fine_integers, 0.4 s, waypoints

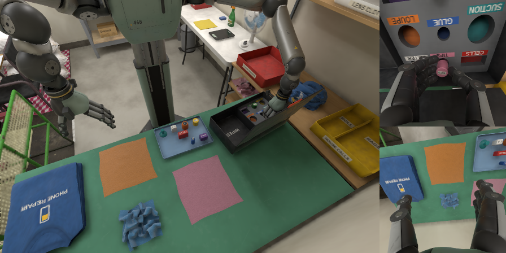R 515 -324 356, 0 0 -100, 0 100 0, 126, tips 0 -75 145, 23 74 147, 0 74 147, -23 74 147. L 557 510 87, 9 -1 -100, 0 100 -1, 21, tips 0 19 145, 23 -17 147, 0 -20 147, -23 -17 146. Base. Camera 955 -128 820, -55 21 -81, 35 94 0
51478,-32380,35584,-29,31413,39,12610,0,-7531,14509,2303,7365,14673,0,7365,14673,-2303,7365,14673,55652,51021,8722,-66,30513,-187,2105,0,1911,14512,2303,-1718,14660,0,-1964,14726,-2303,-1686,14593,0,0,0

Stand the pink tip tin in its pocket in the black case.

51457,-32368,35599,-31,31412,54,12610,0,-7528,14510,2303,7360,14675,0,7360,14675,-2303,7360,14675,55570,51116,8053,67,30523,-202,559,0,1655,14421,2303,-1701,14665,0,-1457,14583,-2303,-1700,14588,1,3,-3
